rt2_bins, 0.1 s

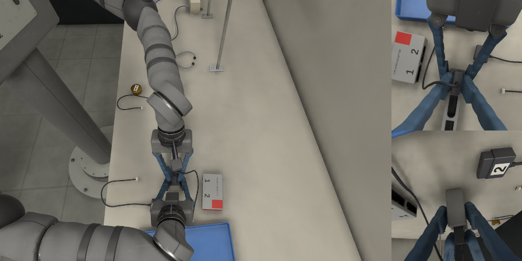R 602 -202 846, -20 68 -70, -96 -29 0, 29. L 598 -189 885, 11 -34 -93, -96 -29 -1, 13. Camera 679 -343 1499, -9 45 -89, 96 27 4

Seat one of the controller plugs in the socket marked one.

0 128 128 128 128 128 128 255 128 128 130 128 128 128 255
